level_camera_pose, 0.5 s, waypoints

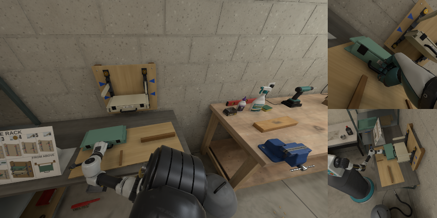R -427 676 459, -12 86 49, -21 -50 84, 6, tips 15 37 124, 23 57 125, 4 58 125, -13 58 122, -28 55 109. Base. Head -78 35. Camera 707, 0 58 81, 100 0 0
R393669365488586549479450584006t500500500i500500500m500500500r500500500l500500500 B500500500 E500500

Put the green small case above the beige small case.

R395661357491594533477465591000t505537479i498482491m501490495r501495498
